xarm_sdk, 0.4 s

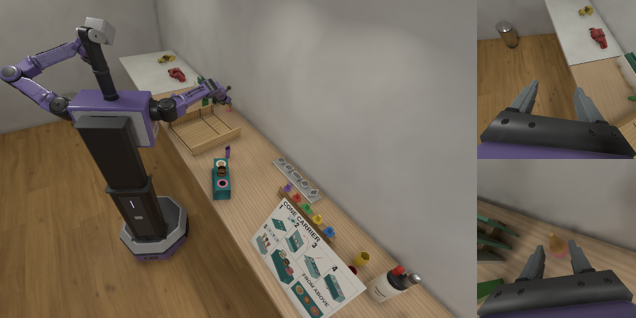R 662 -596 77, 54 -33 -77, -52 -85 0, 47. L 523 227 435, 69 5 -72, 7 -100 0, 70. Base. Camera -938 -479 1065, 69 -11 -71, -9 -99 7
right.set_servo_cartesian([662.0, -596.3, 77.0, -179.9, -39.5, -31.4])
right.set_gripper_position(426)
left.set_servo_cartesian([523.2, 227.0, 435.4, 179.7, -43.9, 4.3])
left.set_gripper_position(630)
base.move(0.0, 0.0, 0.0)

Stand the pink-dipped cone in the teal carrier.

right.set_servo_cartesian([674.0, -603.6, 59.6, -180.0, -39.4, -31.4])
right.set_gripper_position(372)
left.set_servo_cartesian([522.5, 227.1, 435.7, 179.7, -43.9, 4.3])
base.move(0.2, 0.0, 0.0)
